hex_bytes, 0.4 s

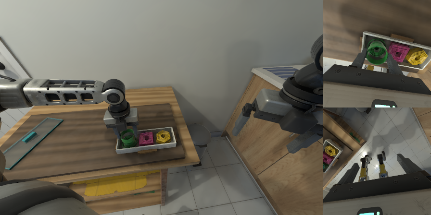R 253 253 174, 0 100 0, 92 0 -40, 110. L -141 407 299, 0 100 0, 99 0 14, 57. Base. Camera 1292, 0 66 75, 100 0 0

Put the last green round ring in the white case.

8008008008008008000007FC7F881B800800800865800800800
